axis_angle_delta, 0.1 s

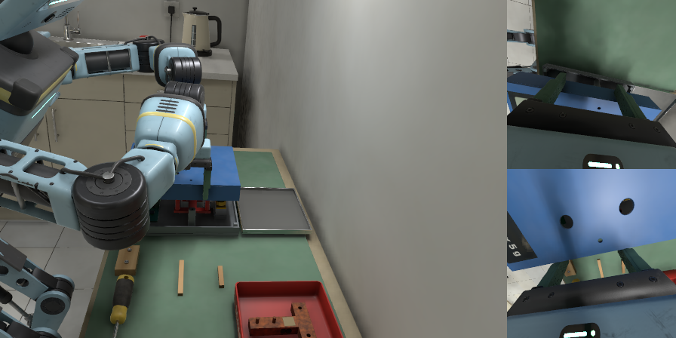R 470 -115 929, 0 -1 -100, 100 -1 0, 90. L 471 126 929, 0 1 -100, 100 -1 0, 90. Base. Camera 467 -933 1393, 17 88 -43, 99 -14 9

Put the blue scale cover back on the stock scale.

right position: -0.1 0.8 0.2; rotation: 0.93 -0.25 0.26 0.8
left position: -0.1 -0.6 0.2; rotation: -0.97 -0.23 -0.08 0.8; gripper: 9.0
base: -0.1 -0.7 0.0
